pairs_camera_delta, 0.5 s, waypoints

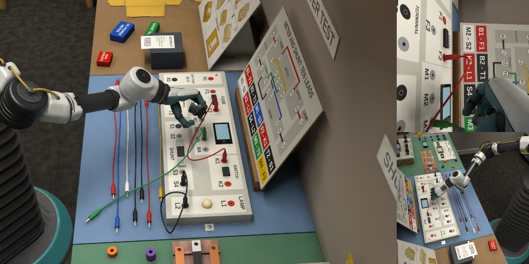R 1 -27 1523, 52 82 24, 67 -57 48, 8, tips 18 30 107, 18 64 108, 7 43 74, -10 41 66, -22 39 59. Base. Camera 1131, 3 -72 -69

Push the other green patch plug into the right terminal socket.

position x=-8 y=-7 z=-27 rotation rx=-10.4 ry=-16.0 rz=+9.4 grip=+1 thumb thumb_x=+0 thumb_y=+0 thumb_z=+0 index index_x=+0 index_y=+0 index_z=+0 middle middle_x=+0 middle_y=+0 middle_z=+0 ring ring_x=+0 ring_y=+0 ring_z=+0 little little_x=+0 little_y=+0 little_z=+0 | base forward=+0 left=+0 turn_left=+0.0
